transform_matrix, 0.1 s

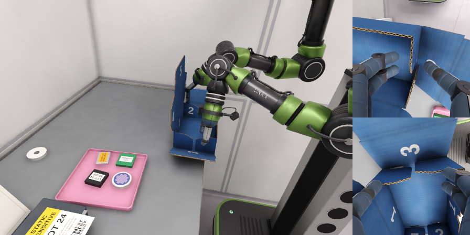R 420 -158 88, 1 0 -100, -99 12 -1, 91, tips 0 -54 145, 12 55 146, -12 54 147. L 387 71 78, 8 -21 -97, 2 98 -21, 36, tips 0 27 145, 12 -26 146, -12 -26 147. Base. Camera 413 664 512, 11 -84 -53, -98 -17 6
right matrix: -0.124 -0.992 0.007 0.420 -0.992 0.124 0.001 -0.158 -0.001 -0.007 -1.000 0.088; gripper: 0.091; thumb: 0.000 -0.054 0.145; index: 0.012 0.055 0.146; middle: -0.012 0.054 0.147
left matrix: -0.997 0.015 0.077 0.387 -0.001 0.977 -0.214 0.071 -0.078 -0.214 -0.974 0.078; gripper: 0.036; thumb: 0.000 0.027 0.145; index: 0.012 -0.026 0.146; middle: -0.012 -0.026 0.147
base: 0.000 0.000 0.000

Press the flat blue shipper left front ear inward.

right matrix: -0.124 -0.992 0.003 0.417 -0.992 0.124 0.002 -0.158 -0.002 -0.002 -1.000 0.077; gripper: 0.090; thumb: 0.000 -0.053 0.146; index: 0.012 0.055 0.148
left matrix: -0.996 0.013 0.087 0.382 -0.021 0.924 -0.382 0.098 -0.085 -0.382 -0.920 0.125; gripper: 0.038; thumb: 0.000 0.028 0.145; index: 0.012 -0.028 0.146; middle: -0.012 -0.027 0.147
